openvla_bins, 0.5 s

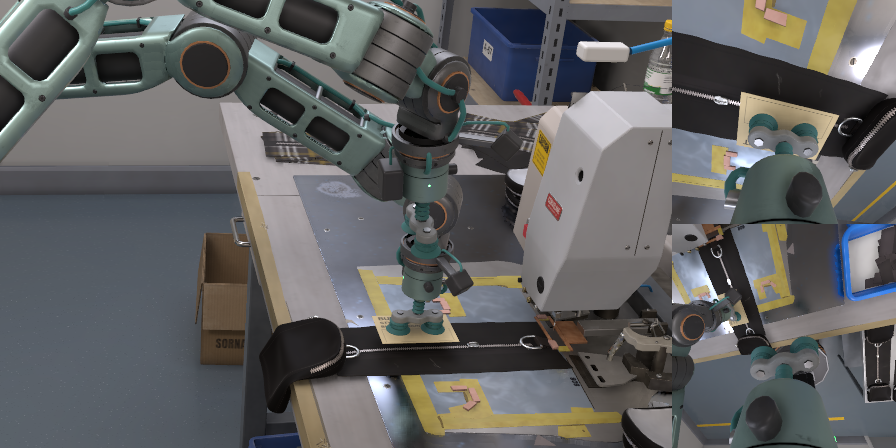R 93 16 1212, 1 84 54, 16 53 -83, 40. L 107 143 1486, -9 89 45, -98 0 -20, 0. Camera 797, 8 -90 -44

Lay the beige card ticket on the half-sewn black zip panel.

128 128 128 128 128 128 255 128 139 131 128 128 129 0
